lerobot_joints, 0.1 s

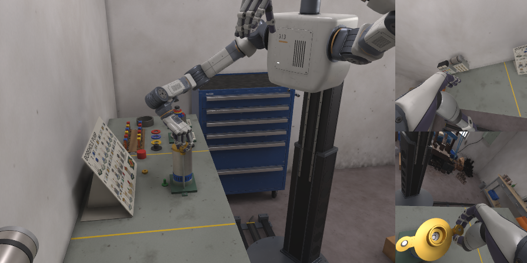R joints 38 41 -44 82 90 -87 -86, 488 -217 1008, 0 1 -100, -36 93 1, 21, tips 16 29 124, 24 65 125, 6 65 125, -10 40 65, -21 39 59. L joints 117 45 -76 101 85 -98 55, 531 191 1496, 0 0 -100, -100 0 0, 96, tips 15 12 123, 21 -106 124, 4 -106 125, -13 -107 122, -28 -104 102. Torso joints 915. Base. Camera 1175 795 1589, -56 -74 -39, -80 61 -1
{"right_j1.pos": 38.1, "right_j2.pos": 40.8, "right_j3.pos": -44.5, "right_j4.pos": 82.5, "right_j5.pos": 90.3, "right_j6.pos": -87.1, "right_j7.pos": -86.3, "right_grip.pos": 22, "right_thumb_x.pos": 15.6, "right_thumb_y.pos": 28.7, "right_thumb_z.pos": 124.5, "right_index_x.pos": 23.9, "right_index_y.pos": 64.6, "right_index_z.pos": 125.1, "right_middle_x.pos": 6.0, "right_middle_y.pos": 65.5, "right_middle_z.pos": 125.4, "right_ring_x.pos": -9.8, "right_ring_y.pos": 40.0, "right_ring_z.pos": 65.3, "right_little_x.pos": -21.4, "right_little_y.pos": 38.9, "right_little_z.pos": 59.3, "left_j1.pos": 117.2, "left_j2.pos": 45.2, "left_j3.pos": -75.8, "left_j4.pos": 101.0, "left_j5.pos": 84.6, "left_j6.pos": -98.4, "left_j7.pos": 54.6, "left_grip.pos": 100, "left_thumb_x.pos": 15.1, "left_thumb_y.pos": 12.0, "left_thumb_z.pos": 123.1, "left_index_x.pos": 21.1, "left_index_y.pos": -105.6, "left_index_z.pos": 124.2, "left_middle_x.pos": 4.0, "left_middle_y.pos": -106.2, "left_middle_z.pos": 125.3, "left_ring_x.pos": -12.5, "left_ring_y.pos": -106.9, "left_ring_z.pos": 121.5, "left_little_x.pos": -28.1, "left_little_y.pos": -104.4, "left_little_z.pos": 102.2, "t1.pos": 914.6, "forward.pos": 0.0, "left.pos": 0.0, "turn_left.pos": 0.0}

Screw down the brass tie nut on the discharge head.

{"right_j1.pos": 31.7, "right_j2.pos": 44.8, "right_j3.pos": -40.4, "right_j4.pos": 90.3, "right_j5.pos": 86.8, "right_j6.pos": -75.4, "right_j7.pos": -67.9, "right_grip.pos": 6, "right_thumb_x.pos": 15.9, "right_thumb_y.pos": 39.5, "right_thumb_z.pos": 121.8, "right_index_x.pos": 22.9, "right_index_y.pos": 58.9, "right_index_z.pos": 124.4, "right_middle_x.pos": 6.0, "right_middle_y.pos": 60.5, "right_middle_z.pos": 123.4, "right_ring_x.pos": -9.8, "right_ring_y.pos": 40.0, "right_ring_z.pos": 62.3, "right_little_x.pos": -20.4, "right_little_y.pos": 38.9, "right_little_z.pos": 56.7, "left_j1.pos": 117.2, "left_j2.pos": 45.2, "left_j3.pos": -75.8, "left_j4.pos": 101.0, "left_j5.pos": 84.6, "left_j6.pos": -98.4, "left_j7.pos": 54.6, "left_grip.pos": 100, "left_thumb_x.pos": 15.1, "left_thumb_y.pos": 12.0, "left_thumb_z.pos": 123.1, "left_index_x.pos": 21.1, "left_index_y.pos": -105.6, "left_index_z.pos": 124.2, "left_middle_x.pos": 4.0, "left_middle_y.pos": -106.2, "left_middle_z.pos": 125.3, "left_ring_x.pos": -12.5, "left_ring_y.pos": -106.9, "left_ring_z.pos": 121.5, "left_little_x.pos": -28.1, "left_little_y.pos": -104.4, "left_little_z.pos": 102.2, "t1.pos": 914.6, "forward.pos": 0.1, "left.pos": 0.1, "turn_left.pos": 0.0}
